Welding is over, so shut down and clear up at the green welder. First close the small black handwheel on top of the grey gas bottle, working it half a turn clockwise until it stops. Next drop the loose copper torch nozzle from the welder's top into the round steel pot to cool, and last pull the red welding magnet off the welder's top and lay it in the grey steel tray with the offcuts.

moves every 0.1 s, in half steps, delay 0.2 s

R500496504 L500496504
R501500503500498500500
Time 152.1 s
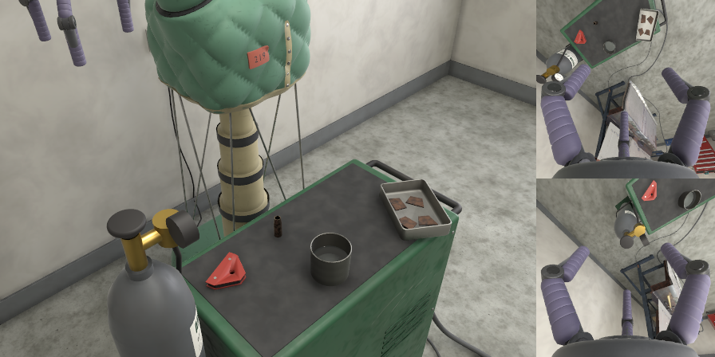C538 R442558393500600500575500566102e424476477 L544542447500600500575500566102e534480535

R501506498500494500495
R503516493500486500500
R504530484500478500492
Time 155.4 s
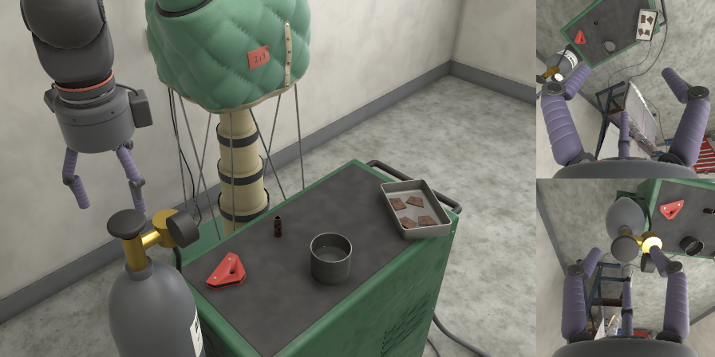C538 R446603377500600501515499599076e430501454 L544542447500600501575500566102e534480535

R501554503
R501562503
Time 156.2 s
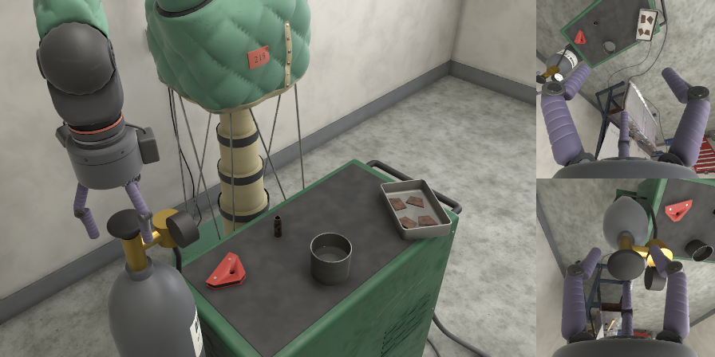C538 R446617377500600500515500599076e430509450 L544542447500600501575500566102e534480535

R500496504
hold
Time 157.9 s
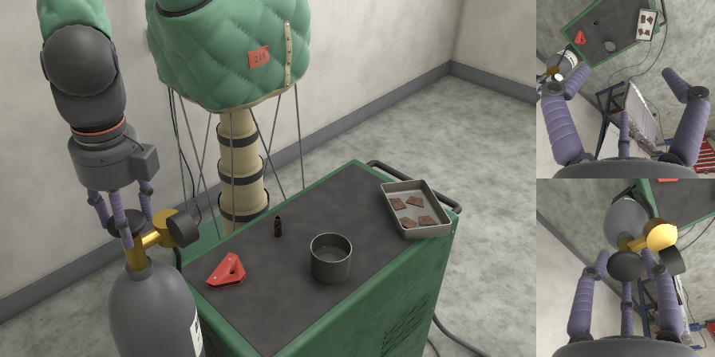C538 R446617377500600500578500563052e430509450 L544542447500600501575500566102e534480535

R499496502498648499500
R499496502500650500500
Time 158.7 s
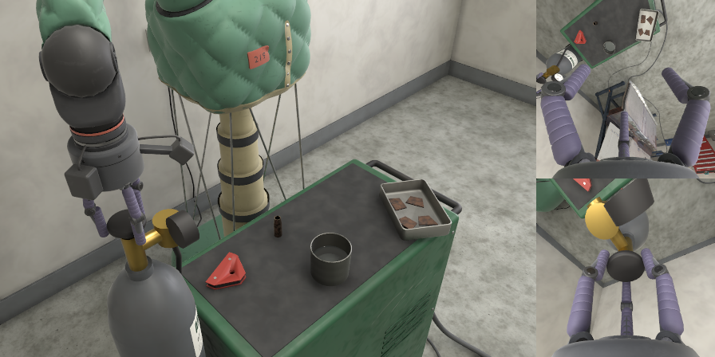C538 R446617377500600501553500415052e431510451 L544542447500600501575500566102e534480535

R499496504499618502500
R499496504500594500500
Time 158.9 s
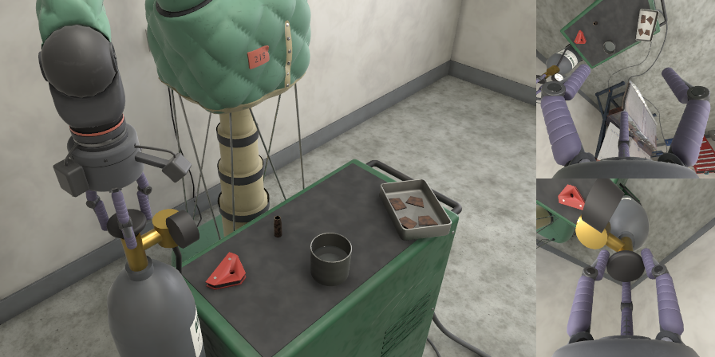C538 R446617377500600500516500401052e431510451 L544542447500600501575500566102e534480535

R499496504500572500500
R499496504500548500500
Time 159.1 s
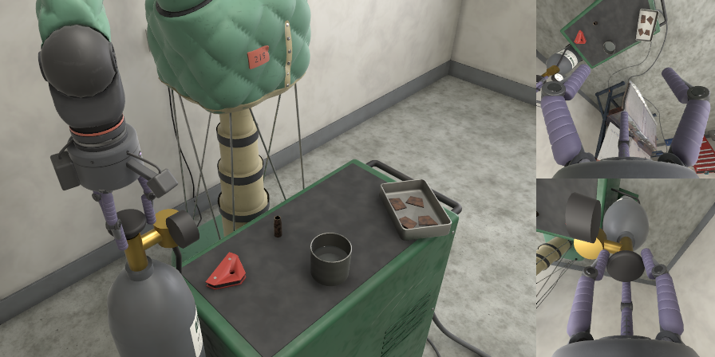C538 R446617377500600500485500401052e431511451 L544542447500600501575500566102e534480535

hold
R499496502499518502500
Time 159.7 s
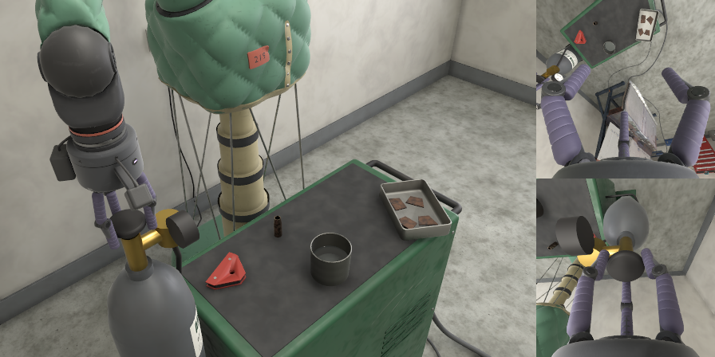C538 R446617377500600501464501407052e431511451 L544542447500600500575500566102e534480535

hold
hold
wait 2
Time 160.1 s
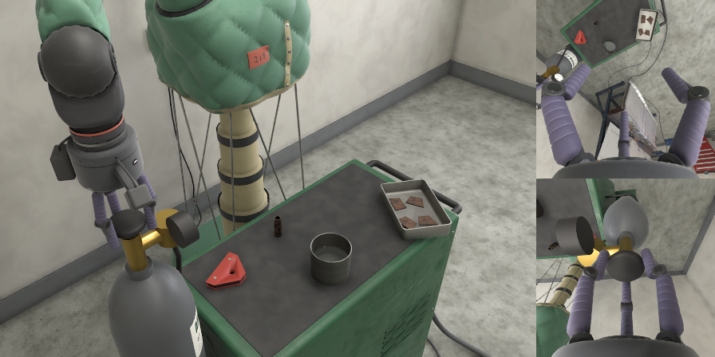C538 R446617377500600501463501407052e431511451 L544542447500600501575500566102e534480535

R500496504
hold
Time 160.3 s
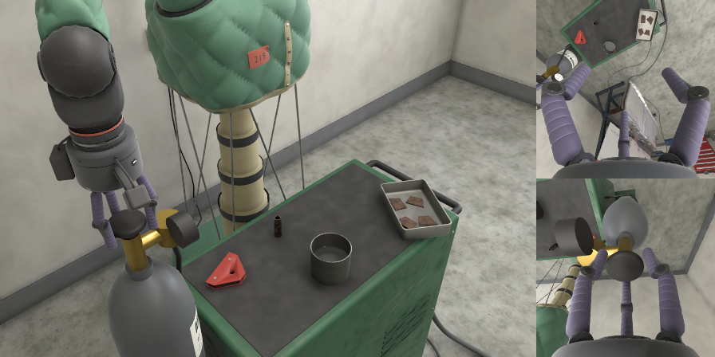C538 R445617377500600501461500408069e430511451 L544542447500600501575500566102e534480535

hold
R502494505
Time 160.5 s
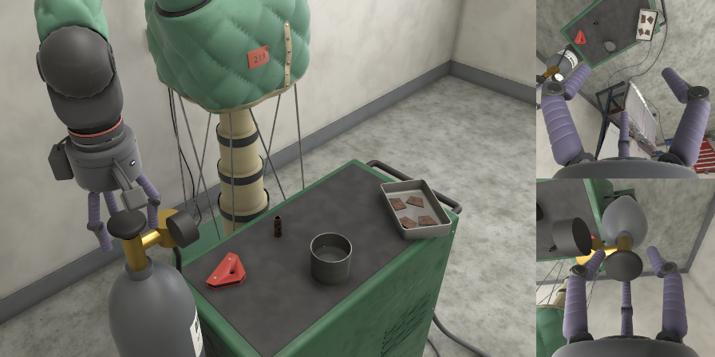C538 R445617377500600501460500408069e431511451 L544542447500600501575500566102e534480535

R502484505
R503470508
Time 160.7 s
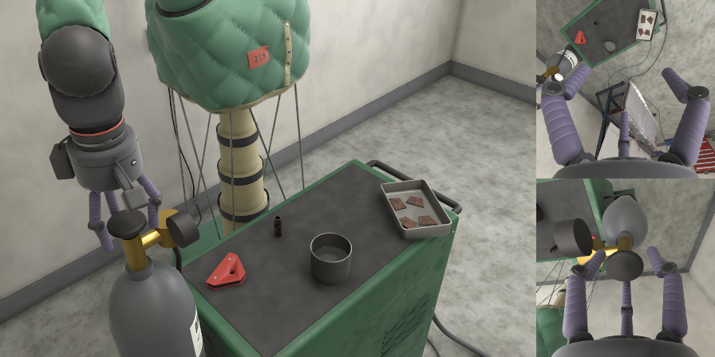C538 R446617377499600501460500408068e431511451 L544542447500600501575500566102e535480535

R509450514500496500500
R517434526500494500497
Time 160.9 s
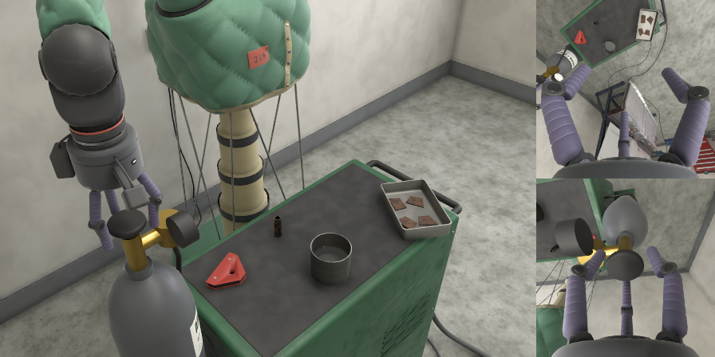C538 R446616377500600501460500408069e431510452 L544542447500600501575500566102e535480535

R529430546500488500500
R545438565500484500494
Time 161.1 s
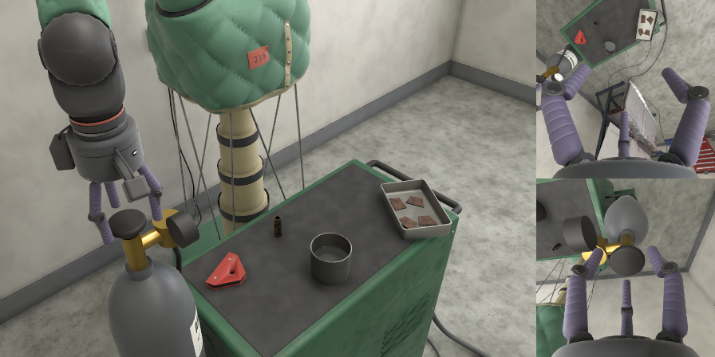C538 R447611378500600500461500408070e431506453 L544542447500600501575500566102e535480535

R558462586500480500500
R570488599500476500500
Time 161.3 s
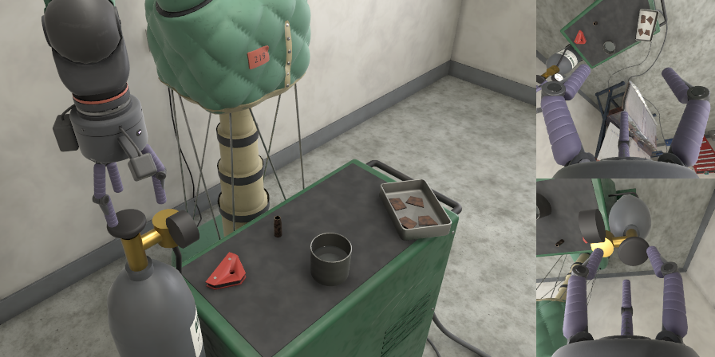C538 R450606382500600500465500406063e431501457 L544542447500600501575500566102e534480535

R576518608501474498500
R577540610501474498495
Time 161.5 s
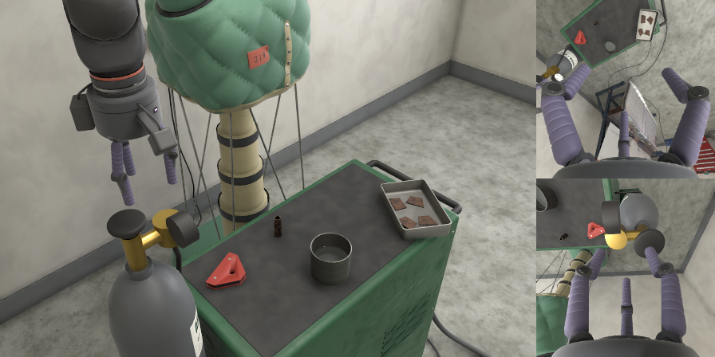C538 R455604390499600500470500405064e432496461 L544542447500600501575500566102e534480535

R574558607503474499500
R571572604502476501500
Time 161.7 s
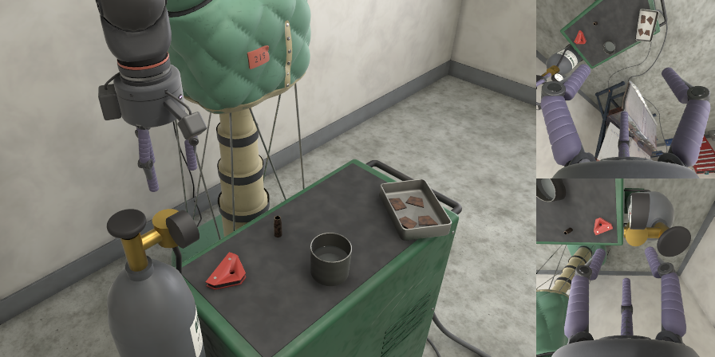C538 R460606396500600500476500403062e433495462 L544542447500600501575500566102e534480535

R568582598500476500500
R566588595500478500495
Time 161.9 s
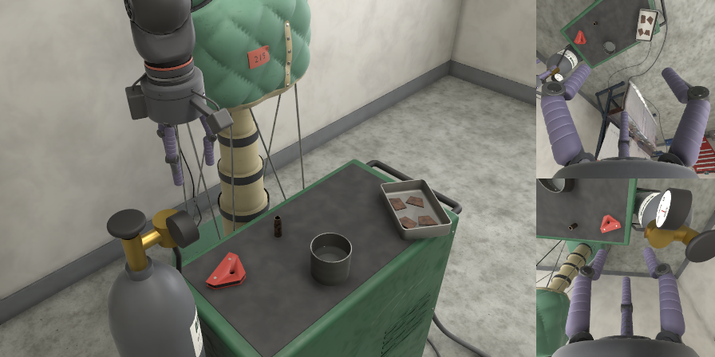C538 R467613406500600501484501401059e436494465 L544542447500600501575500566102e534480535

R564592594501478498500
R563596592501478498500
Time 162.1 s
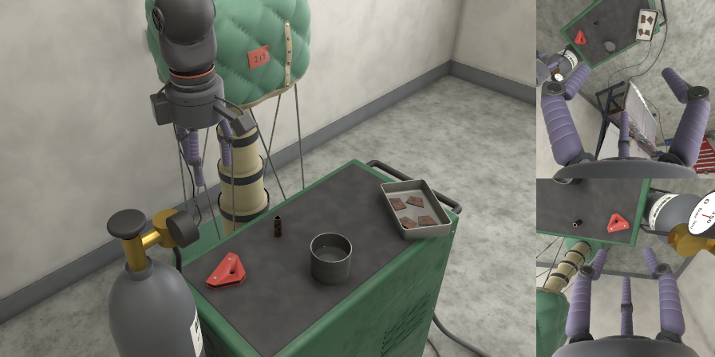C538 R471618411499600500489500401057e437495465 L544542447500600501575500566102e534480535

R561598589500478500500
R561600589498478499496
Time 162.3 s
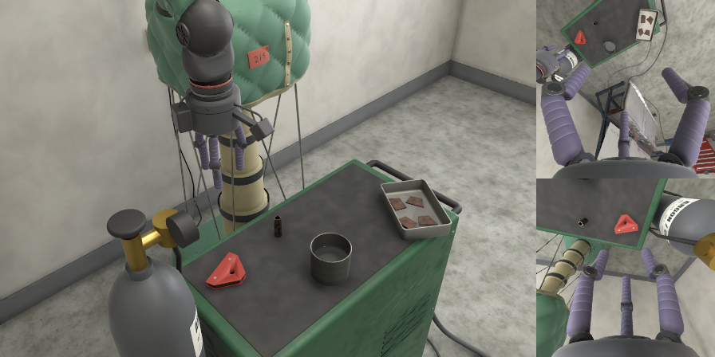C538 R477628420499600501496501400054e442499464 L544542447500600501575500566102e534480535

R560602586498480499500
R558604586499480497500
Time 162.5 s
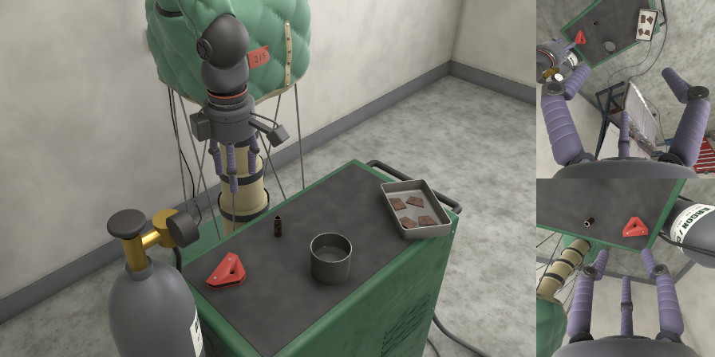C538 R482636427499600501502501400049e446504463 L544542447500600501575500566102e534480535

R555606582501482498500e558578484
R553608577500482500497
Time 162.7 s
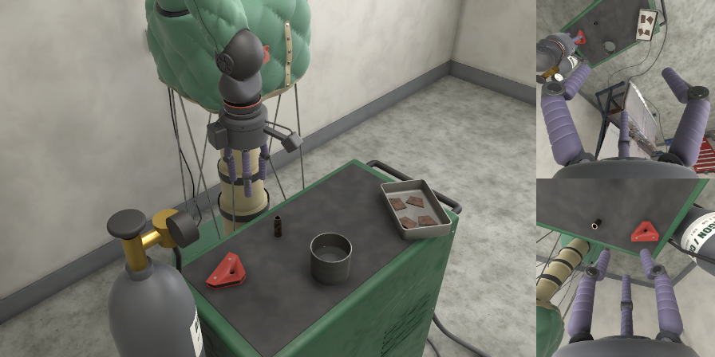C538 R487644433499600500508500400050e450509462 L544542447500600501575500566102e534480535

R545604565500484500500
R538594556500486500500
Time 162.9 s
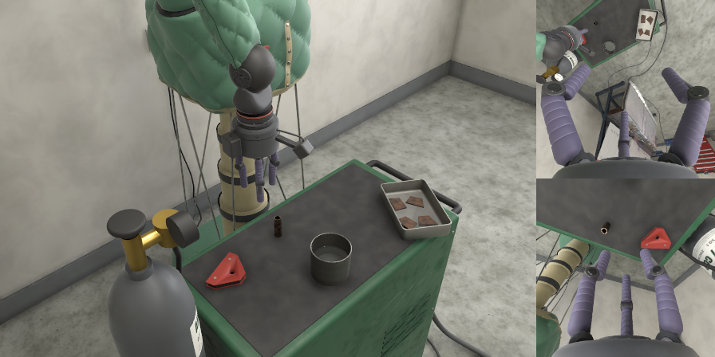C538 R491653440499600501513501401047e455516461 L544542447500600500575500566102e534480535

R527574541
R517552528499494497500
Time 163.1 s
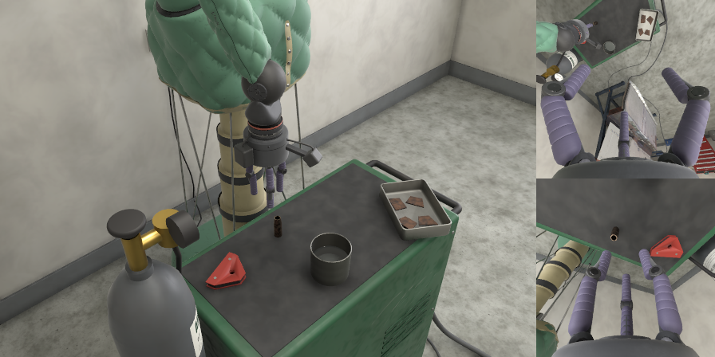C538 R495661444499600501517501401047e459522461 L544542447500600501575500566102e534480535

R509530516
hold
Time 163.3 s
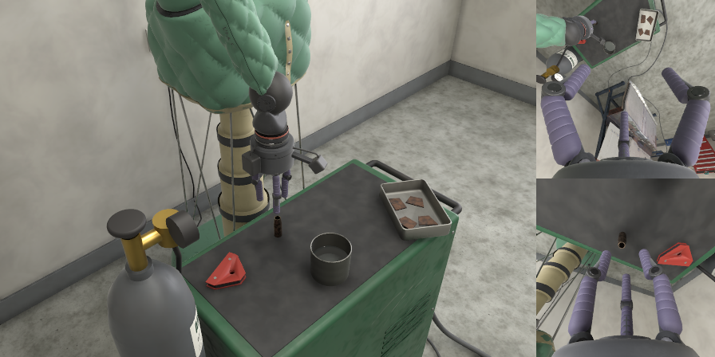C538 R496667447499600501519501402047e461527461 L544542447500600501575500566102e534480535

hold
hold
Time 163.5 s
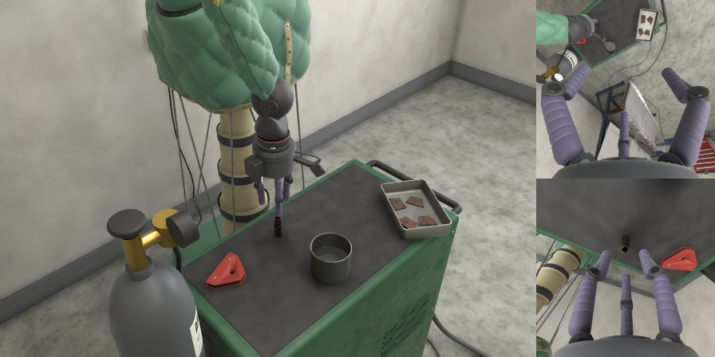C538 R497669447500600501520501402047e461529461 L544542447500600501575500566102e534480535

hold
hold
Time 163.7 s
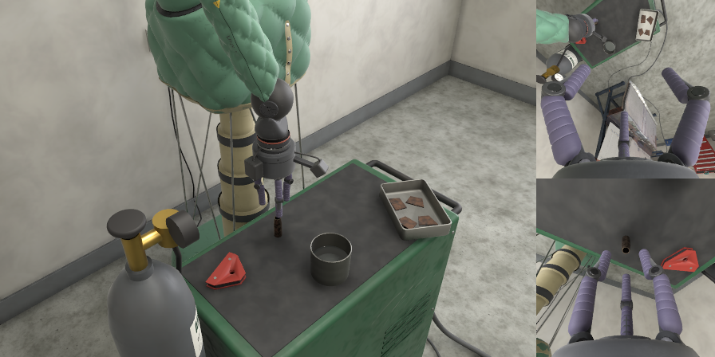C538 R497669447500600501520501402047e461529461 L544542447500600501575500566102e534480535

hold
hold
R499498502
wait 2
R500514500
R502534501
R501552503
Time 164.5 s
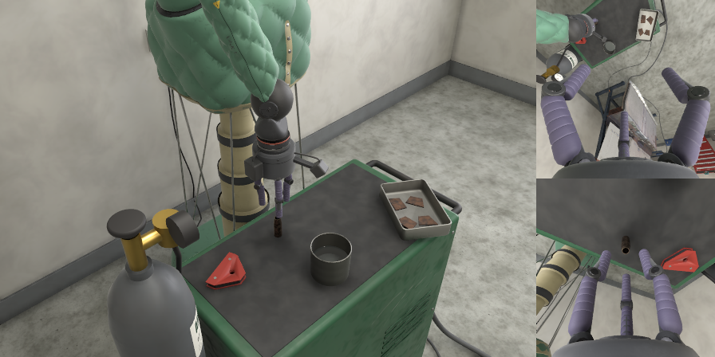C538 R497669447500600501520501402047e461529461 L544542447500600501575500566102e534480535

R501560503497500501500e511566504
R501558503e510566508
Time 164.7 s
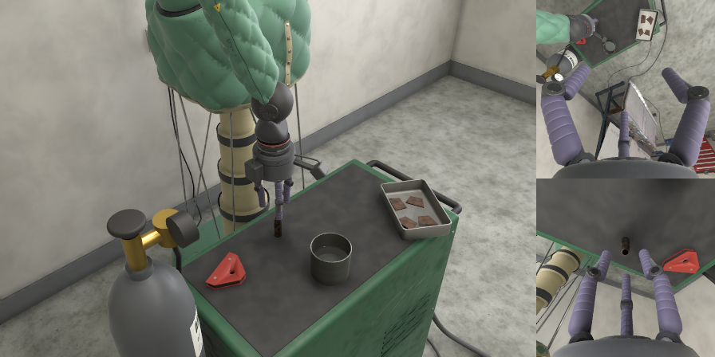C538 R497672447500600501520501402047e462533461 L544542447500600500575500566102e534480535

R501548503e507556509
R501530503e504536506
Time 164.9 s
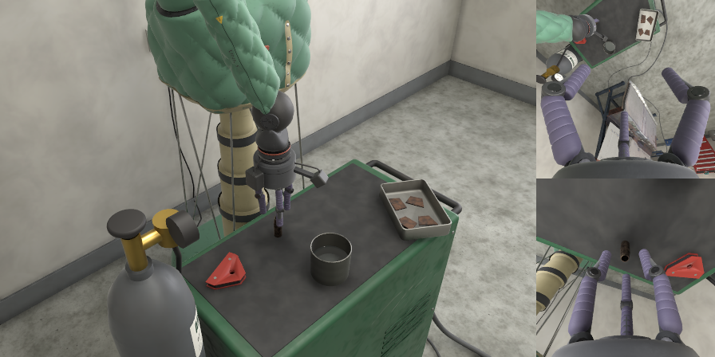C538 R497677447500600501520501402047e463538461 L544542447500600501575500566102e534480535

Re503520503
hold
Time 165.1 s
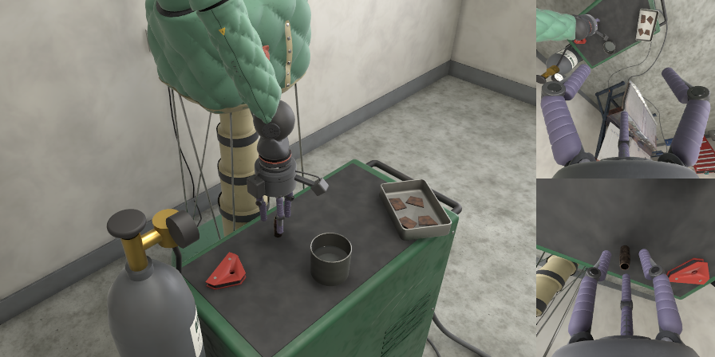C538 R497682447499600500520500402047e463542462 L544542447500600501575500566102e534480535

R501498503500500500460
R501498503500500500460
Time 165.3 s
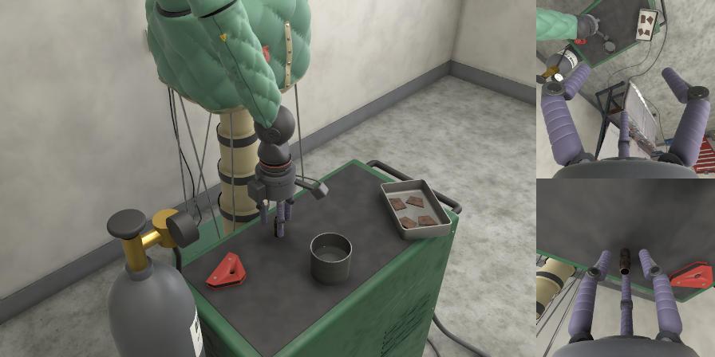C538 R497683447500600500520500402047e463542462 L544542447500600501575500566102e534480535

R499498502500500500460
R499496502500500500460
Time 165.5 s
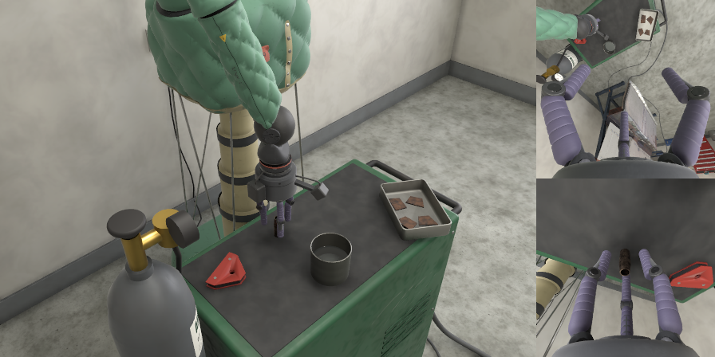C538 R497683447500600500520500402047e463543462 L544542447500600500575500566102e534480535

R499496502500500500467
hold
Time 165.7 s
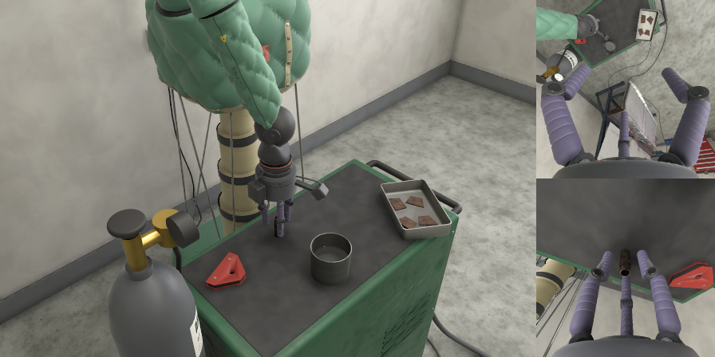C538 R497683447500600500520500402025e463543462 L544542447500600501575500566102e534480535

R501494503
R501486503
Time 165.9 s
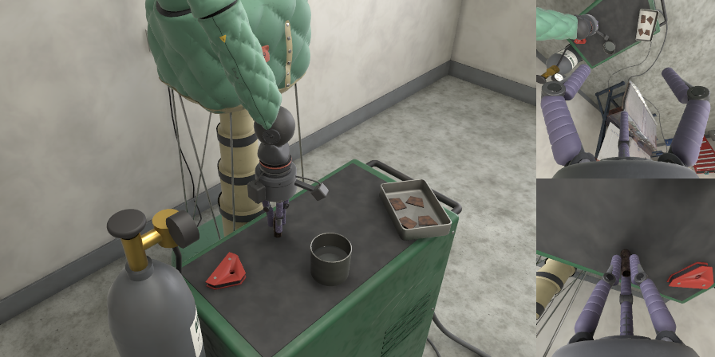C538 R497683447500600500520500402015e463543462 L544542447500600501575500566102e534480535

R503472499
R509454495
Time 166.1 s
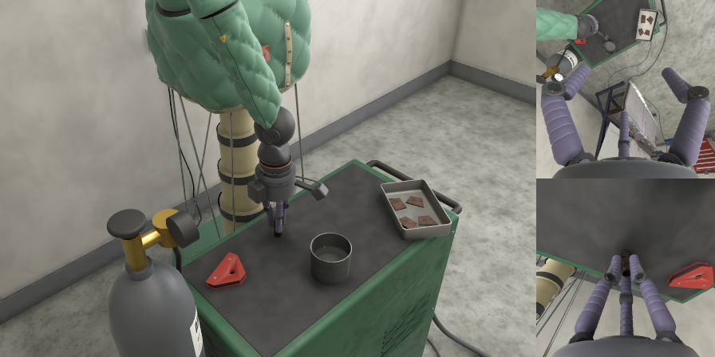C538 R497683447499600500520500402015e463542462 L544542447500600501575500566102e534480535

R517436485
R529422471
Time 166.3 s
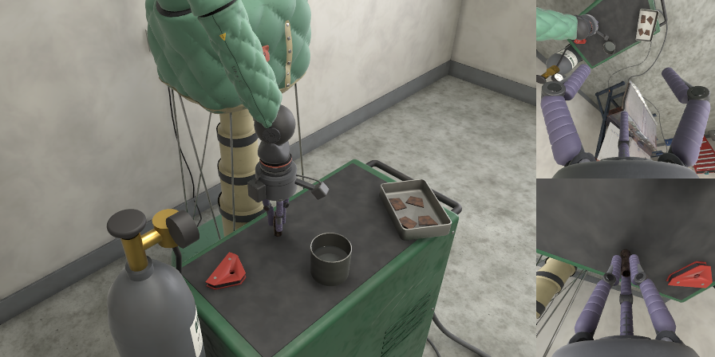C538 R497682447500600500520500402015e463541462 L544542447500600501575500566102e534480535

R540416458
R555420444
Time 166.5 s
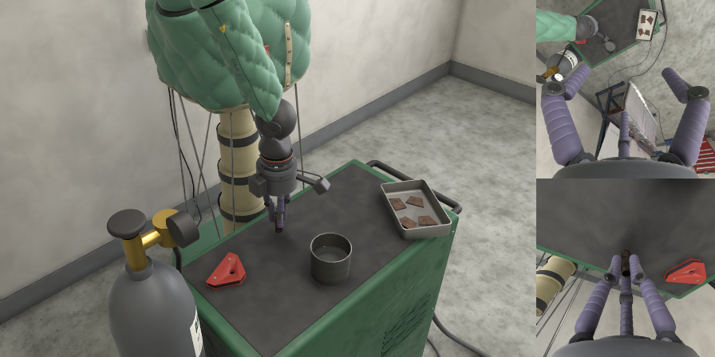C538 R499676445500600500520500402015e463535462 L544542447500600501575500566102e534480535

R566430432
R575446425
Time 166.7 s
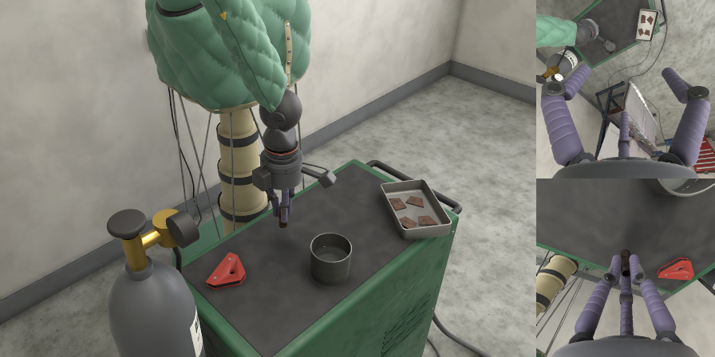C538 R502669442500600500520500402015e465531461 L544542447500600501575500566102e534480535

R579462420
R575476425
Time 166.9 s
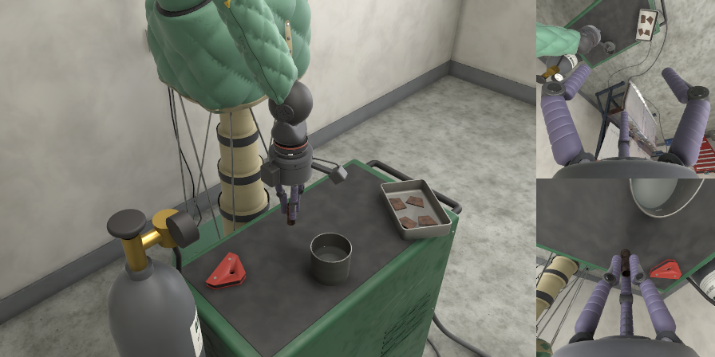C538 R506665437499600500520500402015e466530461 L544542447500600501575500566102e534480535

R568488432
R551496447
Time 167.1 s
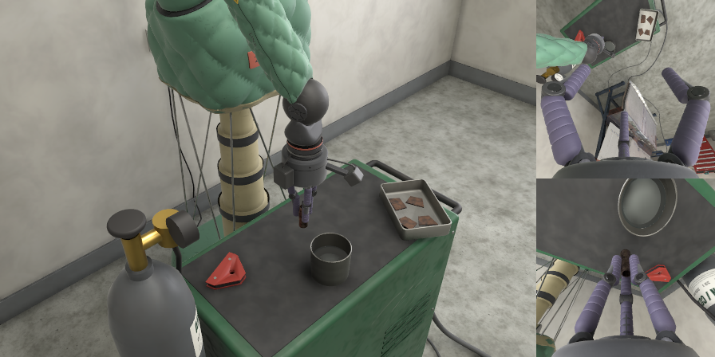C538 R514662429499600500520501402015e471531458 L544542447500600500575500566102e534480535

R536500463
R521500480
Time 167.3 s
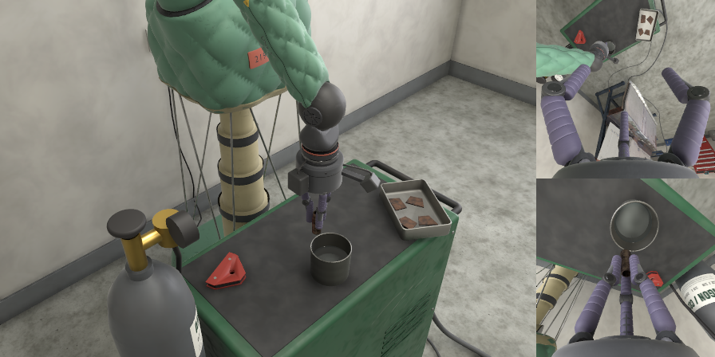C538 R519661424499600501520501402015e474534457 L544542447500600500575500566102e534480535

hold
R504498500498500499500
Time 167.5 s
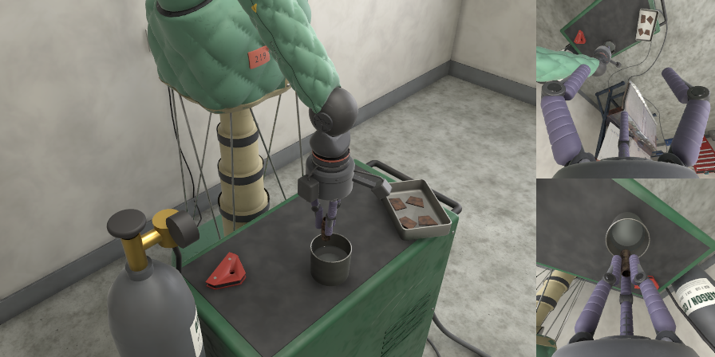C538 R522661421499600501520501402015e476535457 L544542447500600500575500566102e534479535

hold
hold
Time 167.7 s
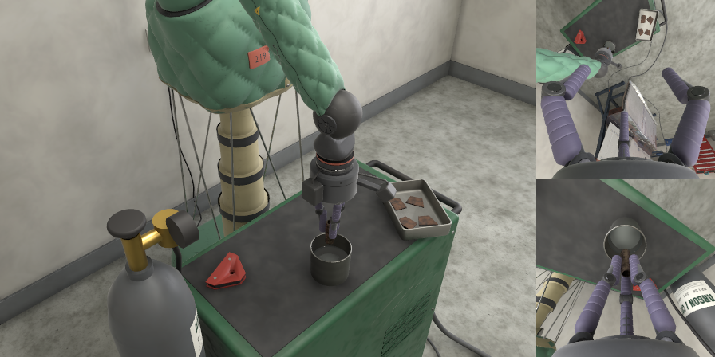C538 R522662420499600500520500402015e476536457 L544542447500600501575500566102e534479535

hold
R499514502
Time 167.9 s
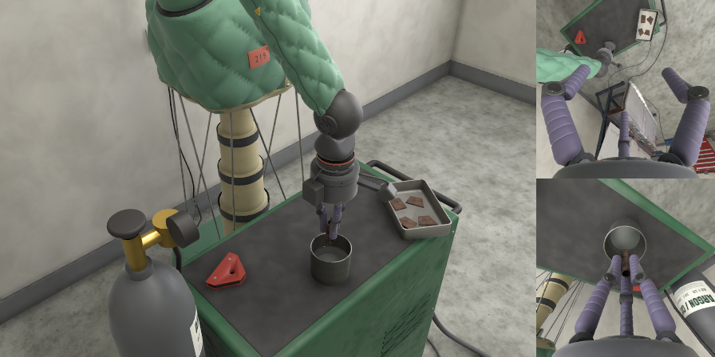C538 R523662420500600500520500402015e476536457 L544542447500600501575500566102e534479535

R499536502
R500556504
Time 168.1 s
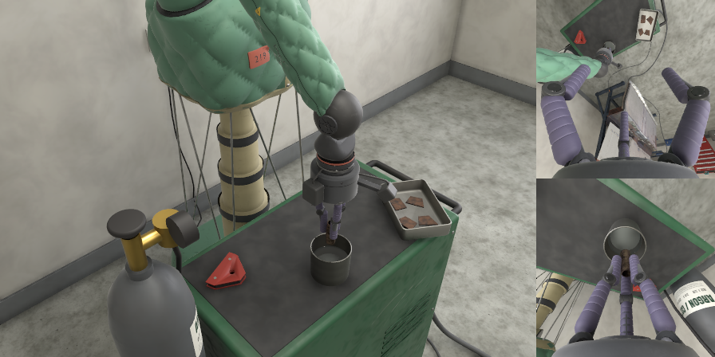C538 R523662420500600500520500402015e476536457 L544542447500600501575500566102e534479535

R501564503
R501560503
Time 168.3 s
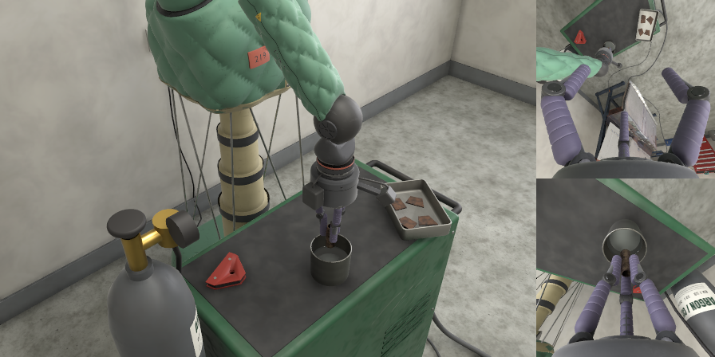C538 R523665420500600500520500402015e476538457 L544542447500600500575500566102e534479535

R501550503498500499512
R501532503
